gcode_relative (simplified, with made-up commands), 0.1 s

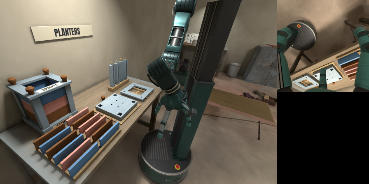R 172 470 1018, 0 0 -100, 100 0 0, 148, tips 0 -84 153, 73 42 153, -73 42 153. Base. Camera 301 893 1398, 1 -87 -50, -100 -5 6

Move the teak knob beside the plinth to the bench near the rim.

G91 G1 X7.4 Y-8.0 Z-2.6 A0.0 B0.0 C-3.2 S141.3
M100 (thumb) 0.0 5.0 0.0
M100 (index) -4.5 -2.5 0.0
M100 (middle) 4.5 -2.5 0.0
